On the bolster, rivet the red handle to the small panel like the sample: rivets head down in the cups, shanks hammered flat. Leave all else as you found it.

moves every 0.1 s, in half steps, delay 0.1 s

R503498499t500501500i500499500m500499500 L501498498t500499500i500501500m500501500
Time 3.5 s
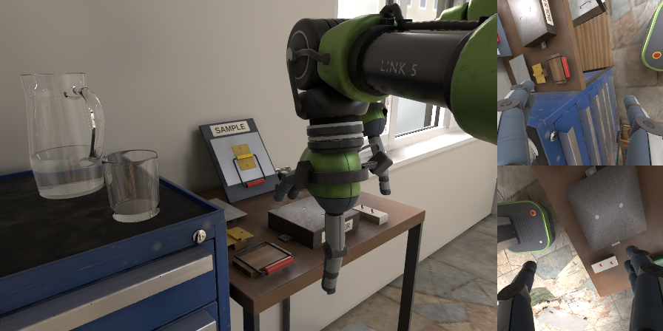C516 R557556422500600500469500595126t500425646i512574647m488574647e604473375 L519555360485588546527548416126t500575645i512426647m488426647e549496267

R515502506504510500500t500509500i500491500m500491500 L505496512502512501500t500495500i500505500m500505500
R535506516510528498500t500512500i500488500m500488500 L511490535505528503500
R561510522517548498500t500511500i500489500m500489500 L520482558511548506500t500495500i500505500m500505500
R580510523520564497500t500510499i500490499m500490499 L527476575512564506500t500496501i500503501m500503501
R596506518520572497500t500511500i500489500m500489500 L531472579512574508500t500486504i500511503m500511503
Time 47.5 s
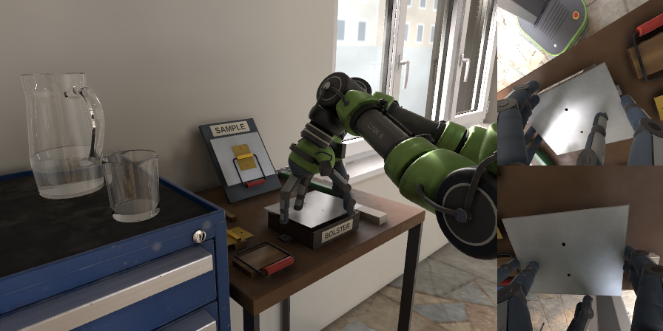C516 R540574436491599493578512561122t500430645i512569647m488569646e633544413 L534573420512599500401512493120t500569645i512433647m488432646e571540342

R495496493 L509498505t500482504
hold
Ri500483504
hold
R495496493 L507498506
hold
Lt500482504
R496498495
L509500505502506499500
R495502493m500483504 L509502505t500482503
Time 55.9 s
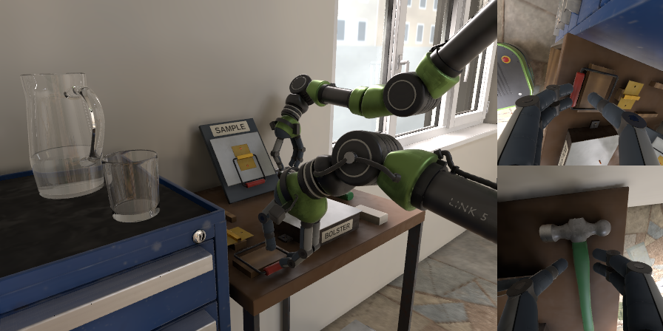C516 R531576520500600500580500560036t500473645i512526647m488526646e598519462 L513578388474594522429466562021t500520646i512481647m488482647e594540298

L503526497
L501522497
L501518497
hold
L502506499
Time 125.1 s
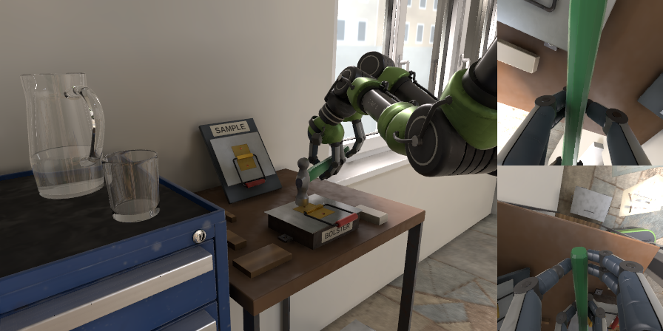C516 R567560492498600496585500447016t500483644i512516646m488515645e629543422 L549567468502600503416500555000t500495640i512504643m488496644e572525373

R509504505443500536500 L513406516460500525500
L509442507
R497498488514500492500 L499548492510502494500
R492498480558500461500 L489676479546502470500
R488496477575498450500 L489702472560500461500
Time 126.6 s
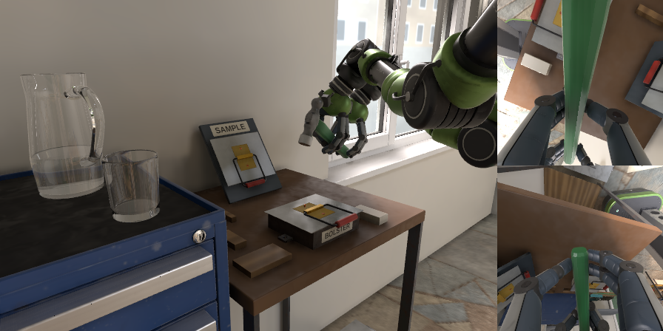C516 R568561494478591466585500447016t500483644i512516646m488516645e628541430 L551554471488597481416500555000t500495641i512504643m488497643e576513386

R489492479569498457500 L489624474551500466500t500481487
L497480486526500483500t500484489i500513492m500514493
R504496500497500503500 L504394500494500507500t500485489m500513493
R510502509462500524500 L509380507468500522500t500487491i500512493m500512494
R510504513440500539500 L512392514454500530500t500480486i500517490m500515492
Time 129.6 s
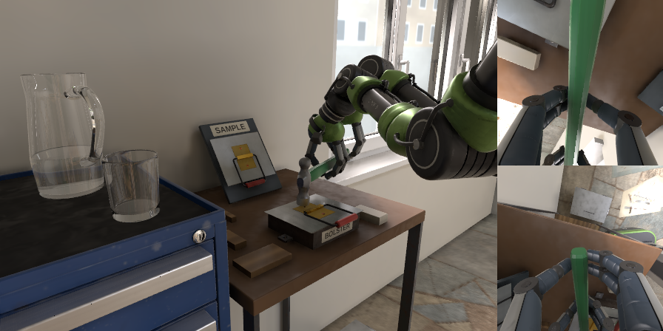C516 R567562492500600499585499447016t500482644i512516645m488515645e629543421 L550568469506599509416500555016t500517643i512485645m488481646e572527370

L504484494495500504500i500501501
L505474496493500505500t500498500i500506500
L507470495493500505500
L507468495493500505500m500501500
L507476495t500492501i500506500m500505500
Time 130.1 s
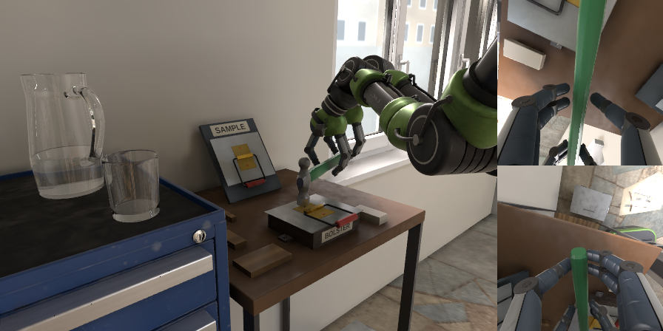C516 R567563492499600498585499447016t500482644i512516645m488515645e629543421 L551564468503600505416500555028t500523645i512477647m488478647e573526372

L503484497496500502500t500491501
Lt500496501i500506500m500505500
Lt500502500i500506500m500505500
Lt500494498i500503499m500502499
Lt500485494i500508497m500508497
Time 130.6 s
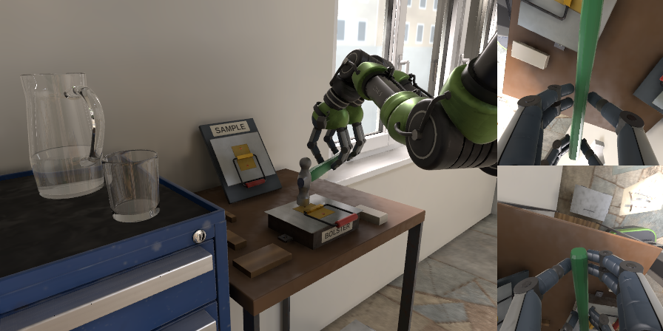C516 R567562492499600498585499447016t500482644i512516645m488515645e629543421 L551561468502600502416500555019t500520647i512484647m488483647e573525373

Lt500476489i500513494m500513494
Lt500473487i500518492m500518492
Li500519491
Lt500474487i500520491m500520492
Lt500473486i500521490m500520491
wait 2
Rt500519492i500484494m500484493
Rt500506498i500495498m500495498
Rt500499500i500501500m500501500
Rt500498500i500502500m500502500
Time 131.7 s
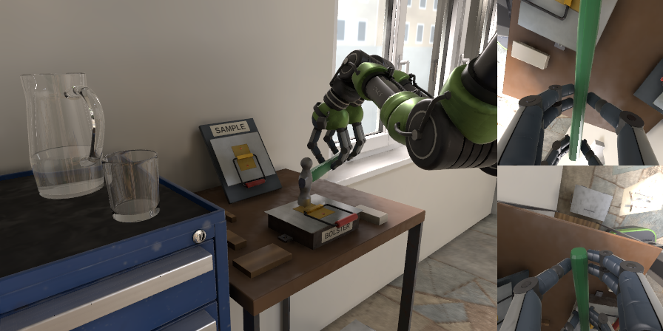C516 R567562492499600498585499447018t500481644i512517646m488517646e629543421 L551561468502600502416501555014t500516645i512485646m488485646e573525373

Rt500497500i500503500m500503500
Rt500496500i500503500m500503500
hold
Ri500503500m500504500 Lt500472486i500522490m500521491
Rt500498501i500503501
Ri500503501m500504501
Rt500498501
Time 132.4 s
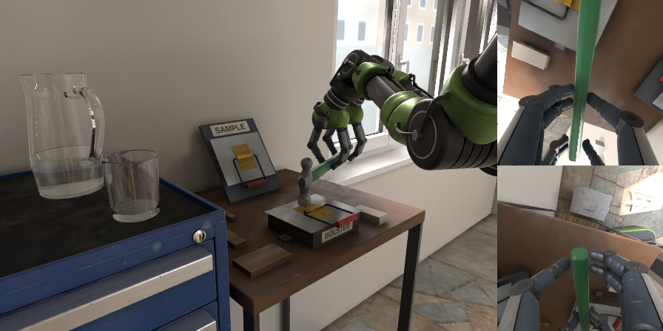C516 R567562492499600497585499447028t500476645i512522646m488522646e629543421 L551561468502600502416500555014t500516645i512485646m488485646e573525373

R499494498498500501500i500502500
R498490496496502502500
R498488496i500501500
R498488496497502503500
R498490496
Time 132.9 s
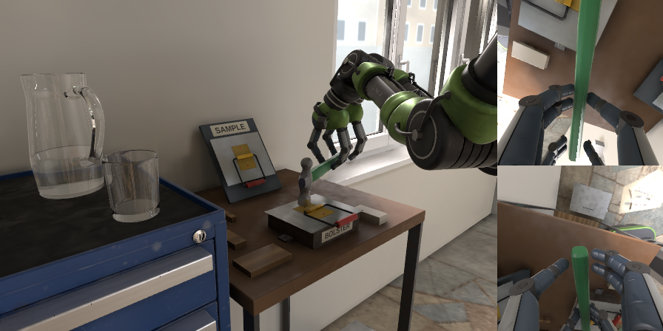C516 R567561492498600496585499447032t500475645i512524646m488524647e629543422 L551561468502600502416501555014t500516645i512485646m488485646e573525373

Lt500473486i500521490
hold
Rt500505500i500495500m500495500
Rt500509500i500492500m500492500
Rt500509497i500494498m500493498
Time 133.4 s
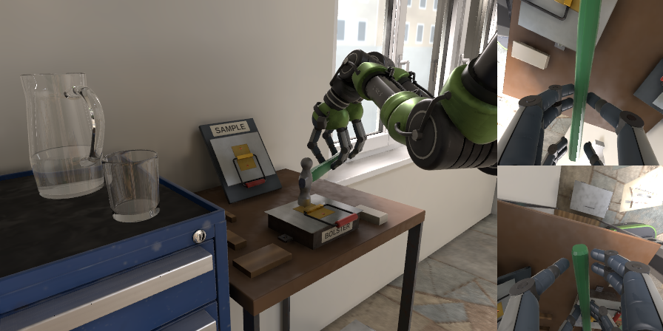C516 R567560492497600495584500446029t500477645i512523646m488522647e628543422 L551561468502600502416500555014t500516645i512485646m488485646e573525373

Rt500503500i500497500m500497500
Rt500502500m500498500
Rt500513495i500489497m500489496
Rt500525488i500480492m500479492
Rt500530483i500475489m500475488
Rt500528484m500476489
Rm500476489 Li500522489m500522490
Rt500527485
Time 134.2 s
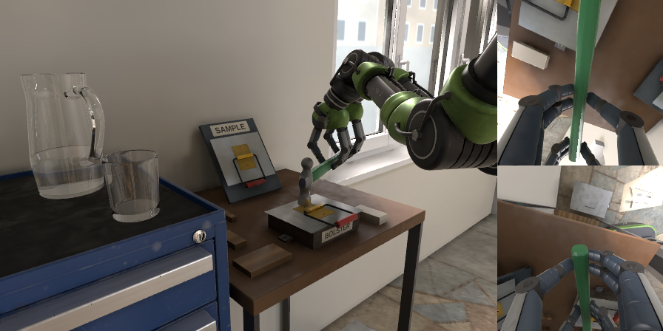C516 R567561492497600495584499446016t500484644i512517646m488517646e628543422 L551561468502600502416500555014t500516645i512485646m488485646e573525373

hold
Li500523489
Lm500522489
hold
hold
Lt500480491i500517493m500516493
Lt500494498i500505498m500505498
Lt500501500i500499500m500499500
Lt500502500i500498500m500498500
Lt500503500i500498500m500498500
hold
Li500499500m500499500
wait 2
L498502496t500501500i500499500
R502498499502500499500 L499512498504500498500m500499500
R502498499503500497500 L494530500506500498500t500501500i500499500
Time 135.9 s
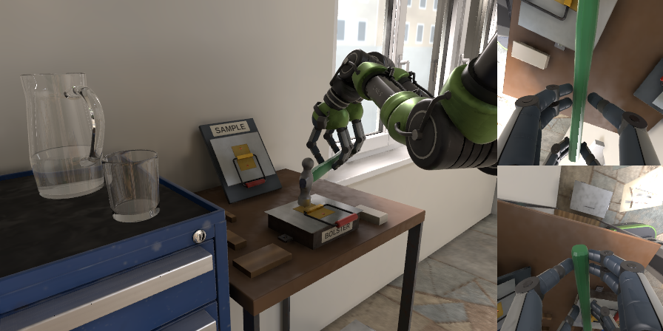C516 R567561492497600495584500446016t500484644i512517646m488517646e628543422 L551561468502600502416500555022t500520645i512481647m488481646e573525373

R500498500507500495500 L490546502509500494500t500496500i500505500m500504500
R499496498509500494500 L488552503510500494500i500505500
R499498498510498494500t500526486i500476489m500475489 L491548504510500494500i500505500
R501498497510498494500 L494530502t500496500i500505500m500504500
R502498499510498494500 L497514499t500496500i500505500m500504500
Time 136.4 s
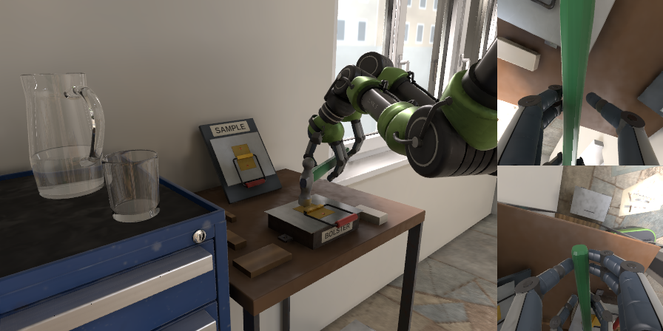C516 R567560492501600499585499447016t500484644i512518646m488517646e628543422 L549569469505600508416500555015t500517645i512484647m488484646e572527370

Lt500496500i500505500m500504500
L501500497t500496500i500505500m500504500
Lt500496500i500505500m500504500
Lt500496500i500505500m500504500
Lt500496501i500505500m500504501
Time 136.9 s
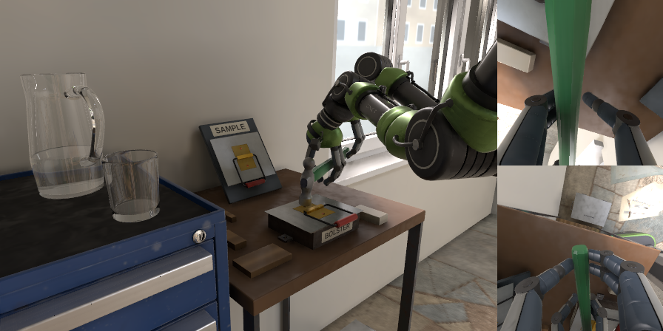C516 R567560493503600503585499447016t500484644i512518646m488517646e628543421 L549572469506599509416500555004t500511645i512491647m488489646e572527370

R501498497 L501494497t500496501m500504501
R502498495 L502480495t500496500m500505500
R504498494498500501500 L504464494498500501500t500495498i500505498m500505498
R505498496490500506500 L503452497490500506500t500487493i500511495m500511495
R506498500479500513500 L502448499480500515500t500476485i500522489m500519490
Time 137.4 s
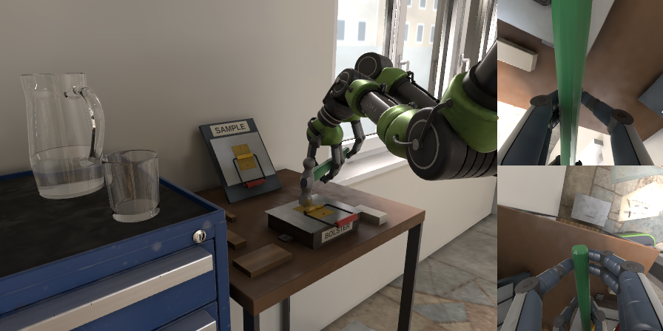C516 R567560492503600503585499447016t500484644i512518646m488517646e629543421 L549569469506599509416500555000t500506646i512495647m488495647e572527370

R505500502471500518500 L501444502474500517500t500476484i500523487m500521488
R506504504464500523500 L505440507473500518500t500475483i500523487m500522487
R507506501461500527500 L506438509473500518500t500475483i500523487m500523487
R507504501461500527500 L508434510475500519500m500522487
R506504500464500523500 L509438511476500516500
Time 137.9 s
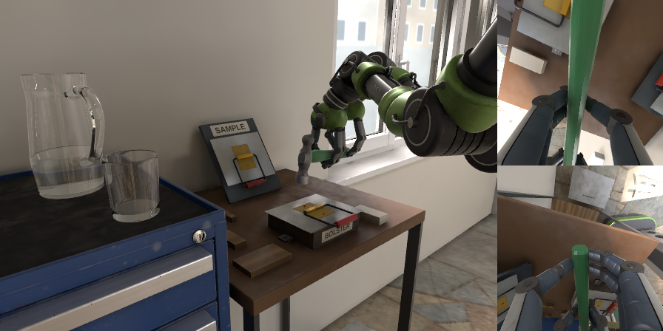C516 R567560493489598482585500447016t500484644i512518646m488516646e628542426 L549560469495599491416501555000t500501643i512499645m488496646e574520379

R504504498469498519500 L509448511482500514500
L506464509489500509500t500477484
Rt500526487i500475488 L504478505495500504500
hold
Lm500523487
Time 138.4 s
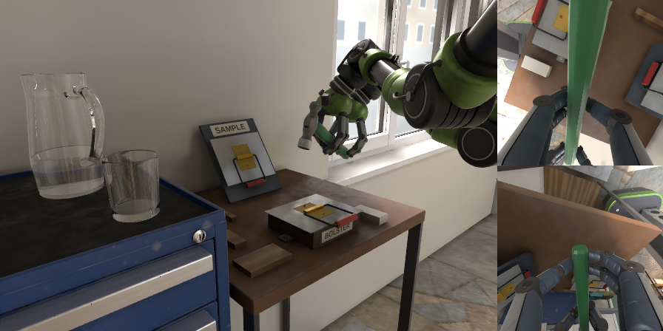C516 R568560494477590464585500447016t500484644i512518646m488516646e628541431 L550553471486597478416500555000t500501642i512500645m488496645e576513387

R501502491500500500500
hold
R501504493
hold
R500504494500498500500 L504488500
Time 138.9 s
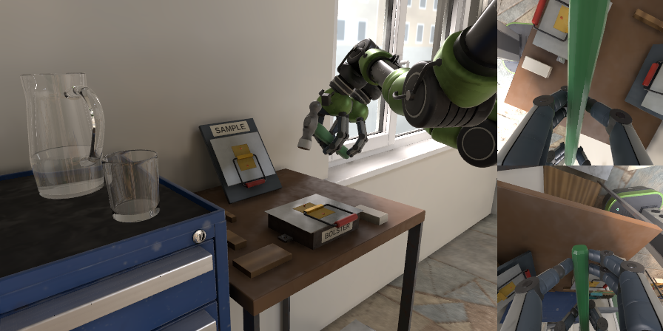C516 R568560494477590464585500447016t500484644i512517646m488516646e628541430 L550553470486597478416500555000t500501642i512500645m488497645e576512387

hold
Li500520488
R497504488522498485500 L498558496521500487500
R492502481558498461500 L490670487548500470500m500522487
R488498477577498449500 L488706477561500460500i500521488
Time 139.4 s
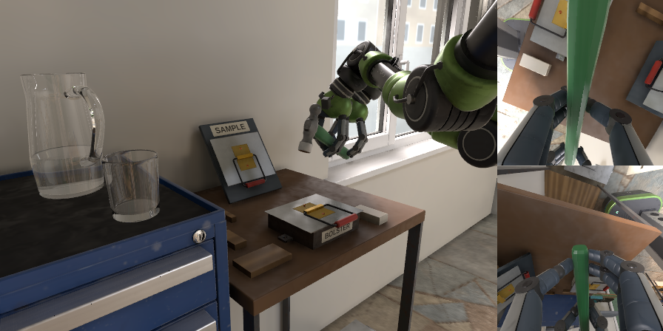C516 R568561494481593469585500447016t500484644i512518646m488516646e628541430 L551558471489598484417500555000t500499642i512501645m488499645e576514386

R492492480565498458500 L490596476547498468500m500519489
R498490490532500483500 L497462488520498485500t500481488i500516490m500516491
R505496502490500508500 L504386500489500509500t500482488m500515491
R509502511457500528500 L510380509464500523500t500483489i500515491
R510504513439500540500 L513386516452500530500t500479485i500520488m500518489
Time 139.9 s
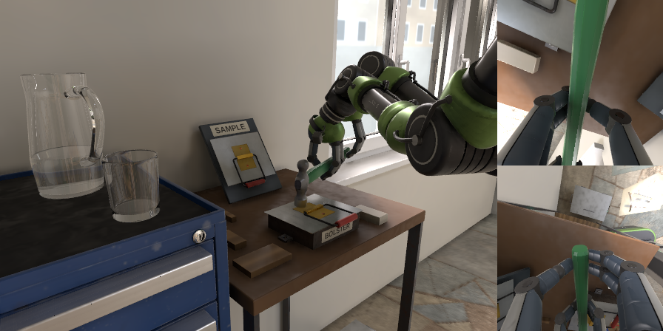C516 R567560492497600495585500447016t500484644i512517646m488516646e629543422 L550567468502600502416500555000t500500642i512501645m488500644e572526372

R508506510437500541500 L513394521456500529500
R504504500457500528500 L512426513472500520500
R501500491493500505500 L504500500497500503500
R493498483541498473500 L492626486535500479500i500519488
R488498477573498451500 L486712476560500461500m500519488
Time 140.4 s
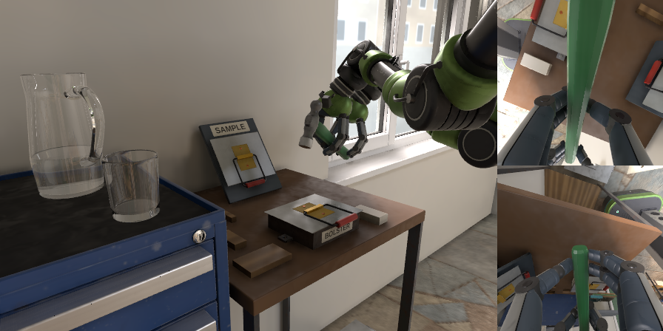C516 R568561494479592468585500447016t500484644i512517646m488516646e628541430 L551556471488598482416500555000t500499641i512502644m488500644e576513386

R489494479570498454500 L489638474552500464500
R495492489 L496494484t500481488i500516490m500516491
R504494500501500502500 L504400498497500503500t500480486i500517489m500517490
R510500509466500523500 L507380506470500521500
R510504513444500538500 L510392513454500530500t500479485i500519488m500518489
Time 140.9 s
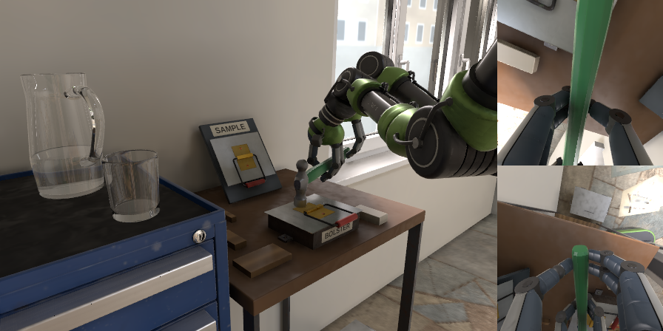C516 R567560492499600497585499447016t500484644i512517646m488516646e629543422 L549568468503600504416500555000t500499641i512501644m488500644e572527370

R509506511435500542500 L511386521453500532500
R505504502450500531500 L513416516466500523500
L509446507t500479485
R501500491491500506500
L500486496499500503500
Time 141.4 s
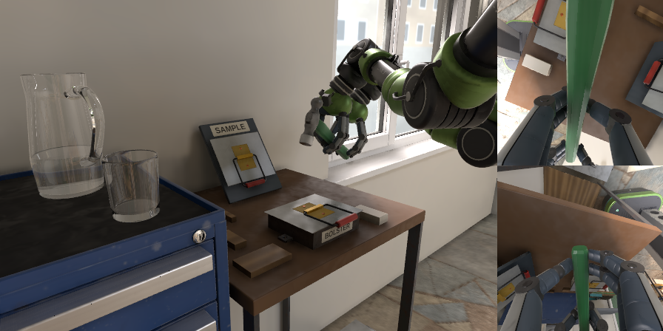C516 R568560494477590464585500447016t500484644i512517646m488516646e628541430 L551553471487597479416501555000t500499641i512502644m488500644e576513387

Li500519489
hold
hold
R496504491524500484500 L497518493517500489500
R494504485547500468500 L491544484532500478500i500519488
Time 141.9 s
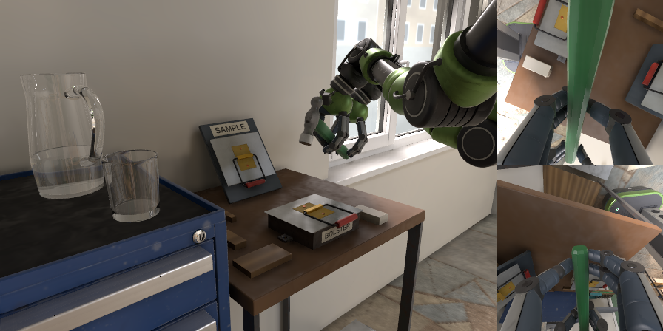C516 R568560494477590464585500447016t500484644i512517646m488516646e628541430 L551553471486597479416500555000t500499641i512502644m488500644e576512387

R492502481561498460500 L488562477541500473500
R492500481558498463500 L492556481540500475500
R497502486545498473500 L498540490533500480500
R499504492529500482500t500526487i500474487 L501528497524500484500
L502518499
